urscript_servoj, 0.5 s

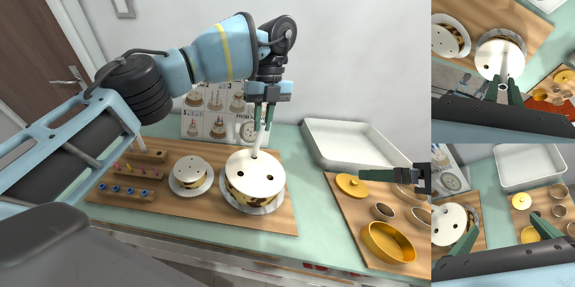R joints 101 63 -47 135 70 -93 54, 482 -263 225, 60 10 -80, 16 -99 -1, 110. L joints 131 4 -86 50 -68 105 -106, 570 17 226, -25 -11 -96, 39 -92 1, 18. Torso joints 367. Base. Head 20 43. Camera 206 28 474, 69 25 -68, 34 -94 0
servoj([1.7555, 1.1000, -0.8276, 2.3510, 1.2203, -1.6245, 0.9398]) # right
rq_move(0) # right
servoj([2.2933, 0.0632, -1.5082, 0.8783, -1.1850, 1.8361, -1.8515]) # left
rq_move(212) # left
set_torso([0.367])
set_base([0.000, 0.000, 0.0000])
set_head([0.3458, 0.7499])

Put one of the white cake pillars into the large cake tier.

servoj([2.2406, 0.0874, -1.5240, 0.9376, -1.2099, 1.7799, -1.8383]) # left
rq_move(226) # left
set_head([0.3446, 0.7498])
